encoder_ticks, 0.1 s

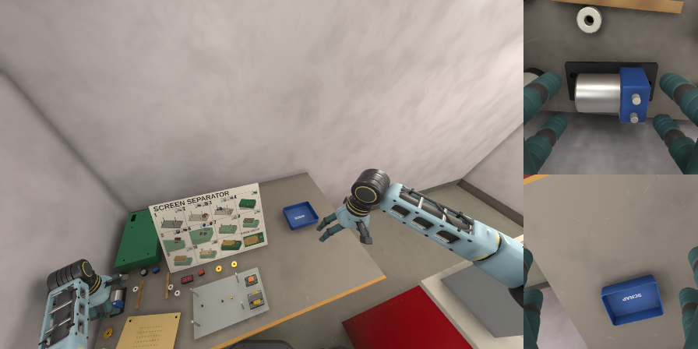R joints 45 61 -55 116 70 -94 -43, 418 -258 267, 0 0 -100, 0 100 0, 112, tips 19 -66 131, 19 66 131, -19 66 131, -19 -66 131. L joints -8 16 36 82 14 -84 -15, 287 532 44, -3 6 -100, -93 -38 0, 71, tips 19 44 131, 19 -44 131, -19 -44 131, -19 44 131. Torso joints 936. Base. Head 0 43. Camera 136 0 792, 73 0 -68, 0 -100 0
2565,2741,1423,3363,2839,983,1563,112,19,-66,131,19,66,131,-19,66,131,-19,-66,131,1955,2235,2460,2982,2212,1089,1883,71,19,44,131,19,-44,131,-19,-44,131,-19,44,131,936,0,0,2048,2048,2538

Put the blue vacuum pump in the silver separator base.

2565,2741,1423,3363,2839,983,1563,112,19,-66,131,19,66,131,-19,66,131,-19,-66,131,1959,2235,2457,2962,2210,1106,1881,71,19,44,132,19,-43,131,-19,-44,131,-19,44,131,936,0,0,2048,2048,2538
